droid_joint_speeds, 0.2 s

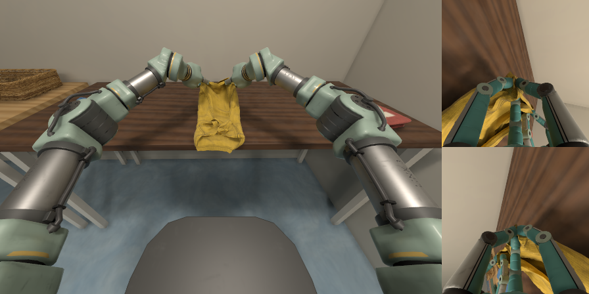R joints 98 15 -81 55 -130 51 36, 826 -53 924, 84 31 -44, -51 18 -84, 1, tips 0 -3 146, 6 6 148, -12 7 144. L joints 96 18 -76 58 -133 54 33, 825 86 924, 85 -30 -44, 50 18 84, 4, tips 0 8 147, 9 -6 147, -9 -5 146. Torso joints 89. Base. Head 0 40. Camera 112 0 1132, 76 0 -65, 0 -100 0

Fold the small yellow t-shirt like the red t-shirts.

[0.22, 0.15, -0.02, 0.33, 0.10, 0.36, -0.02, 0.69, 0.000, 0.000, 0.000, 0.000, 0.000, 0.000, 0.000, 0.000, 0.000, 0.23, 0.12, -0.04, 0.28, 0.12, 0.39, -0.03, 0.70, 0.000, 0.000, 0.000, 0.000, 0.000, 0.000, 0.000, 0.000, 0.000, 0.000, 0.000, 0.000, 0.00, 0.00, 0.00]
